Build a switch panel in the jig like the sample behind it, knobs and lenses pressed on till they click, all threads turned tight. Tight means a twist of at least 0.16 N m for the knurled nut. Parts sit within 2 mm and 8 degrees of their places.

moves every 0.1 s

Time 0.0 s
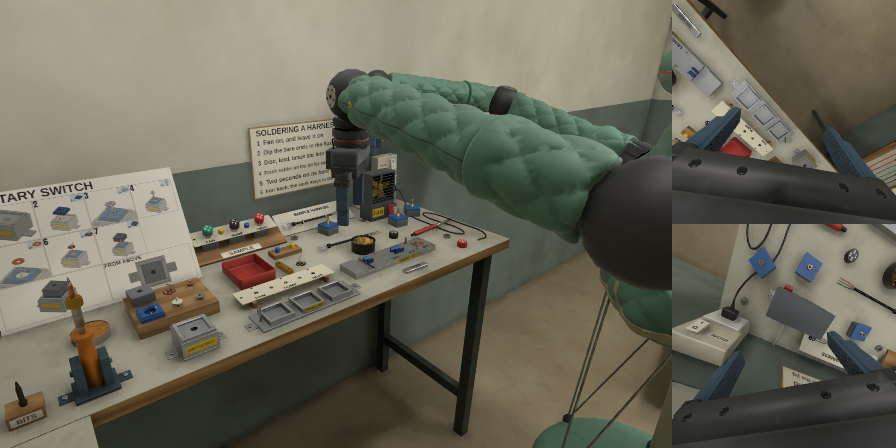C522 R537583612500600500472500404110e658546646 L508577441500600500472500404110e572540332

R501498499 L501499499
B501502500
B503507500
B505514499
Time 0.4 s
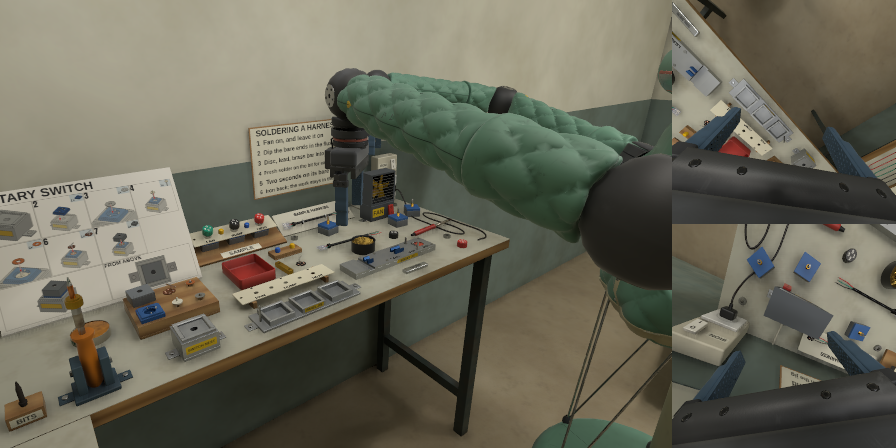C522 R536583611500600500472500404110e657546645 L507577440500600500472500404110e571540331

B508521498
R500498497 B511529498
L500499498 B514536498
B517542498
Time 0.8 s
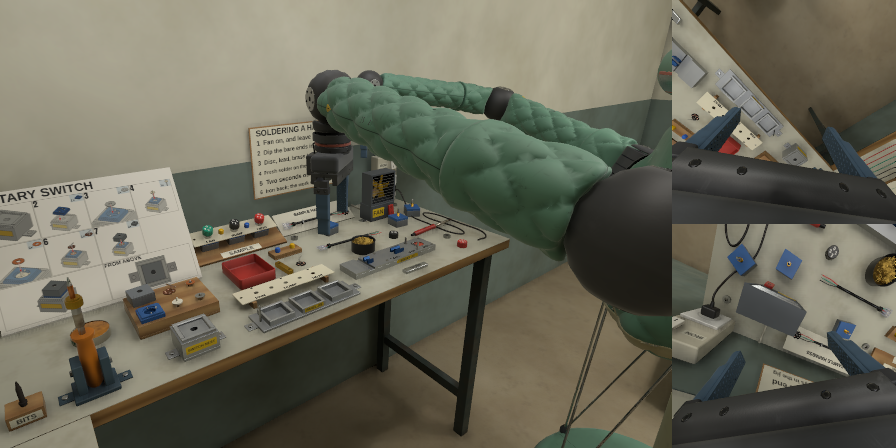C522 R528583600500600500471500404110e651545635 L498577429500600500471500404110e563540322

B519547498
L501499499 B521552497
B523557497
B524561497
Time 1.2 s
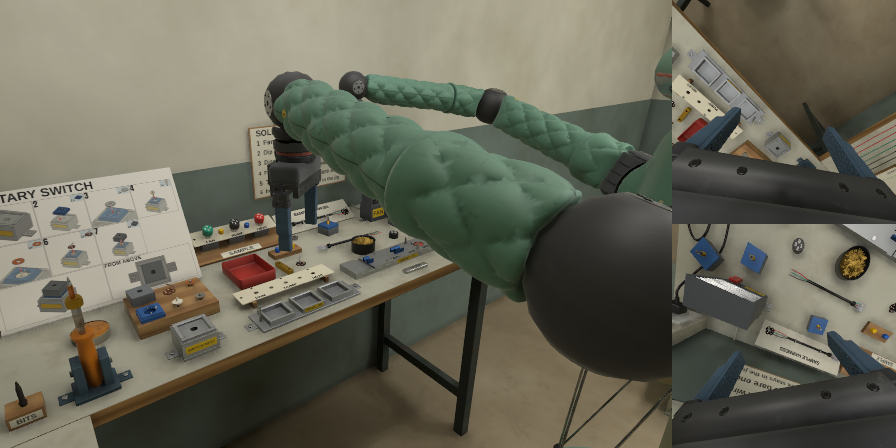C522 R514583583500600500470500404110e638546617 L482577412500600500470500404110e547540305

B525565497
B526566496
B527568497
B527567497
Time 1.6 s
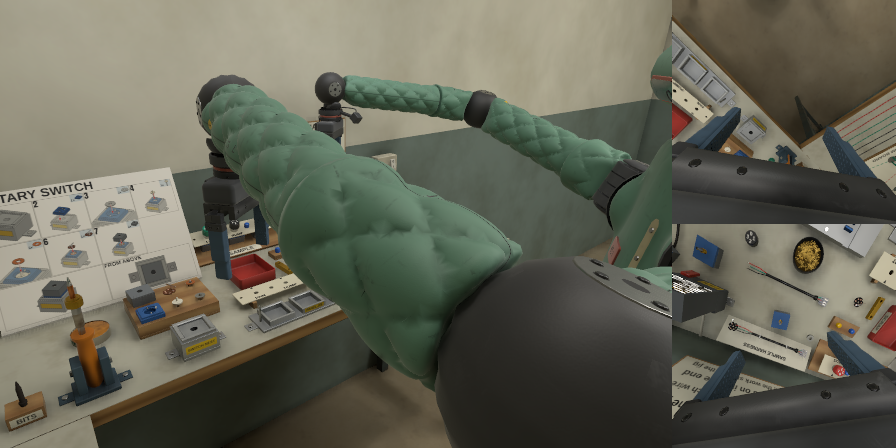C522 R496583560500600500470500405110e621546595 L463577390500600500469500405110e527540284

B527568496
B527568496
B525564497
B524562497
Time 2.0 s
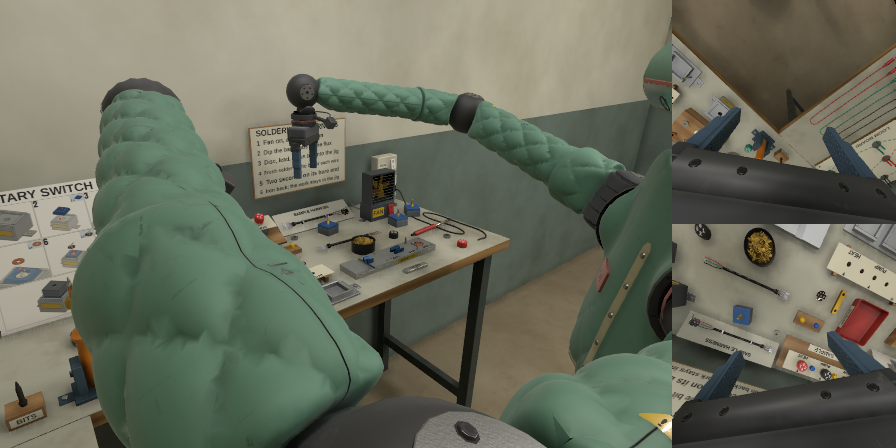C522 R479583539500600500468500405110e603546571 L443578369500600500468500405110e506540261

B523558497
B522556497
B520549497
B518545498
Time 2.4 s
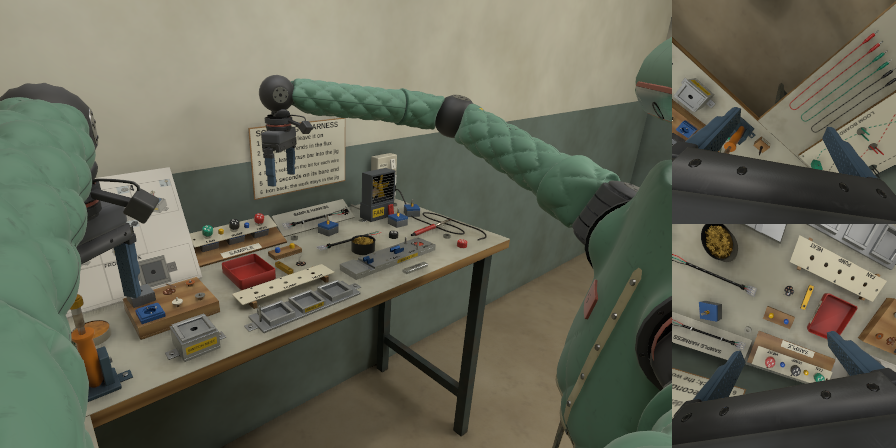C522 R464583521500600500468500405110e589546552 L427578352500600500467500405110e488540243

B515539498
B512532498
B510526499
B508519499
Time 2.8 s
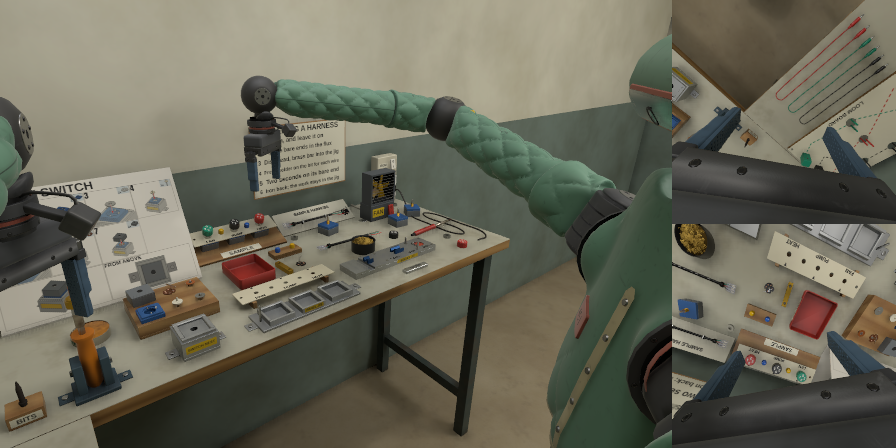C522 R456583511500600500467500406110e580546541 L418577342500600500467500406110e478540232

B505511499
hold
hold
hold
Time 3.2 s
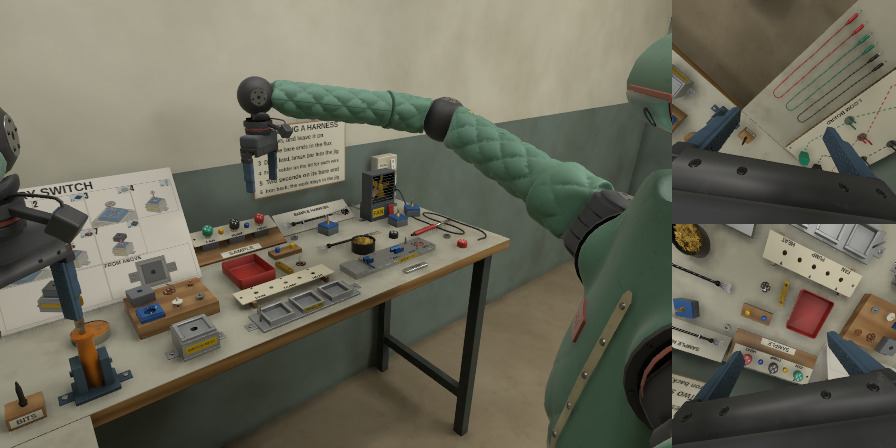C522 R455583511500600500467500406110e578546539 L417577341500600500467500406110e476540230

hold
hold
R501499500500499500496
R506503507500496500500
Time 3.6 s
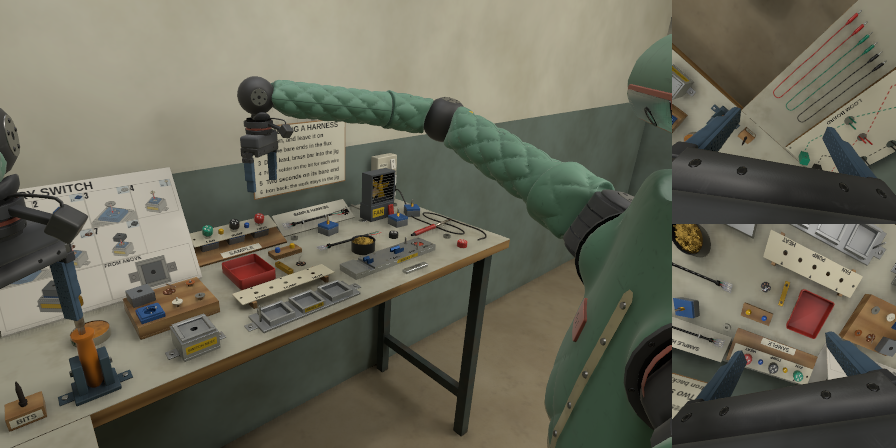C522 R455583511500600500468500405106e578546539 L417577341500600500467500406110e476540230

R513508516500491500493
R520514527500485500500
R525518535500481500492e521517511
R528521539500479500500e524516511
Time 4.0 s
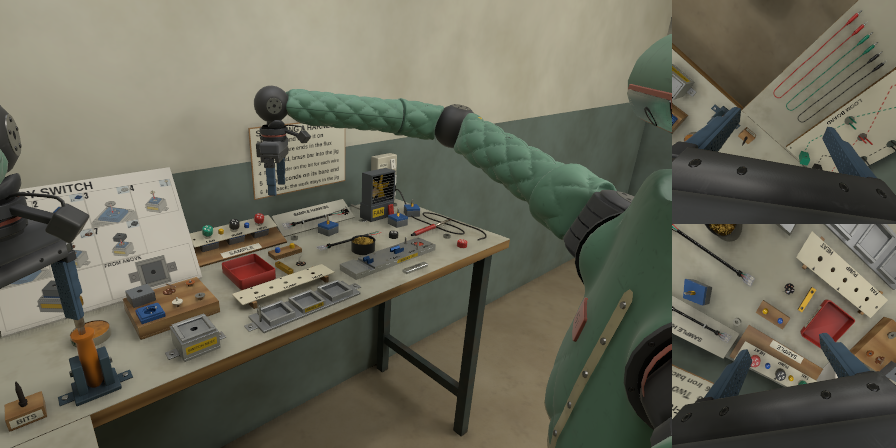C522 R464590523500600500491500400091e587551543 L417577341500600500467500406110e476540230

R528521539500479500492e524516510
R528522540500478500500e524516509
R528521539500478500492
R528521538500478500500
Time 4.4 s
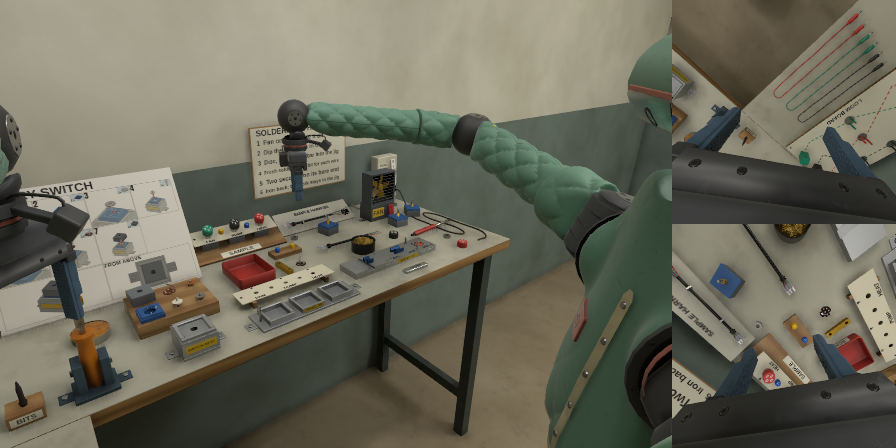C522 R476600541500600500524500403075e601557547 L417577341500600500467500406110e476540230

R528521539500478500492
R528521539501478500500e521513505
R528522540501477500493e520512504
R527521537500478500500e517512503
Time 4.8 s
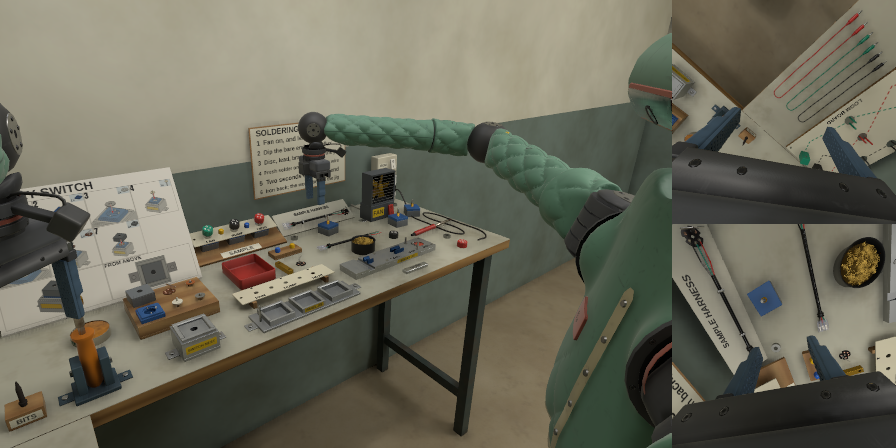C522 R488610558500600500554500416060e613564550 L417577342500600500467500406110e475540230

R525521534500480500500e515510502
R520522527501482500500
R514521518501486500500
R506516507500493500500
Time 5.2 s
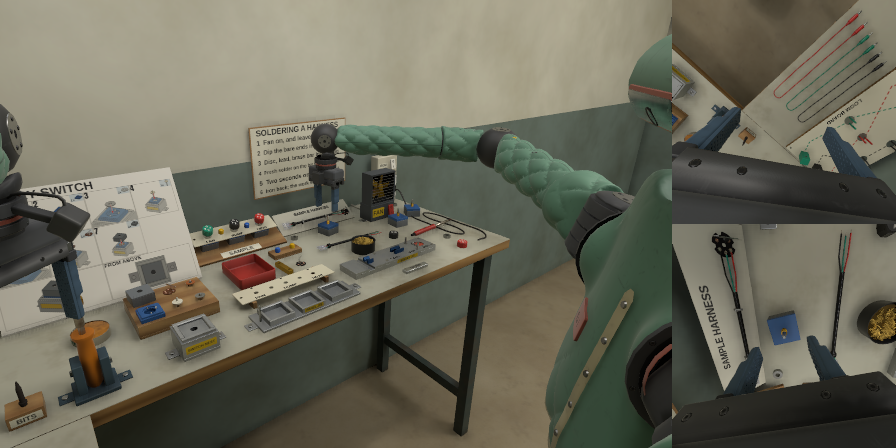C522 R495620568500600500572500431060e621568551 L417577341500600500467500406110e476540230

R502512502
R501505499
hold
hold
hold
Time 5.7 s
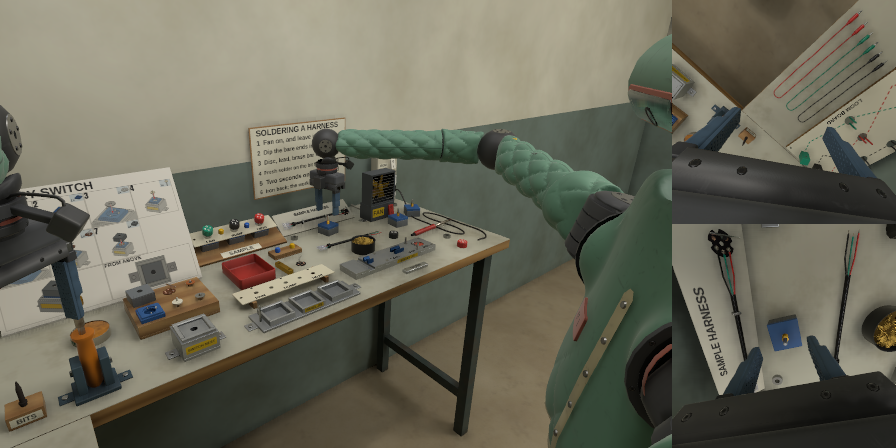C522 R495622569500600500572500431060e622569551 L417577342500600500467500406110e475540230

hold
hold
R500497498
R500496497
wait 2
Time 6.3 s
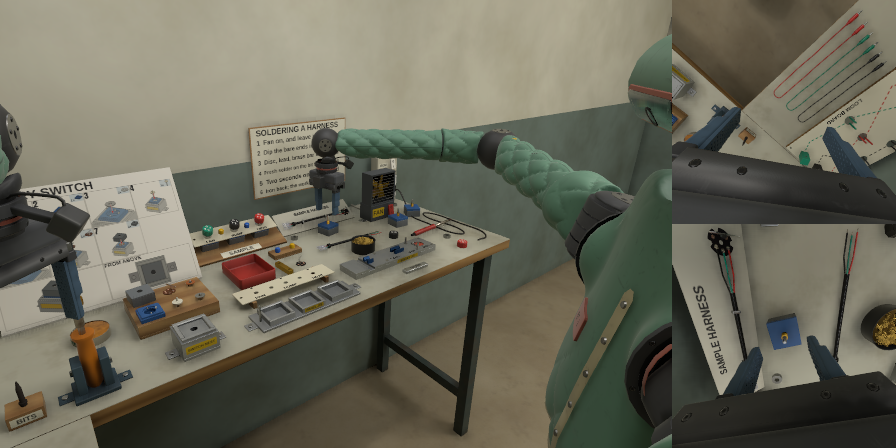C522 R495622568500600500572500431060e621569551 L417577342500600500467500406110e475540230

R501499499
R501505499
R502513499
R502518499
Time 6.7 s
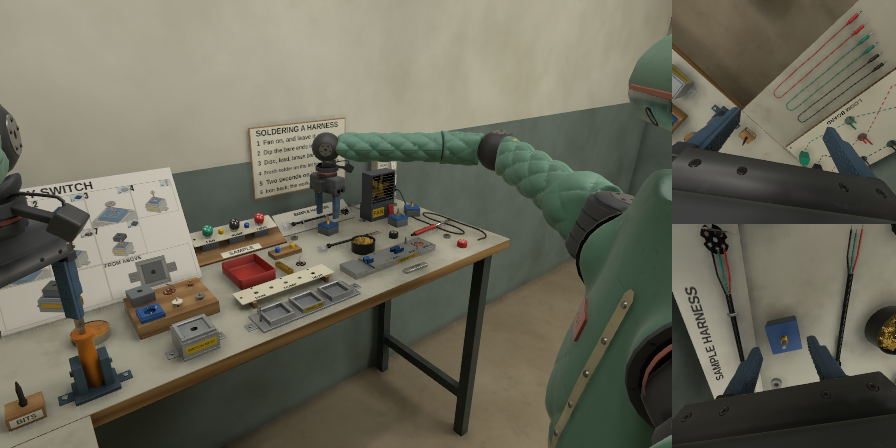C522 R495626568500600500572500431060e622570551 L417577342500600500467500406110e475540230

R502519499
R501517499
R501515499
R500510498
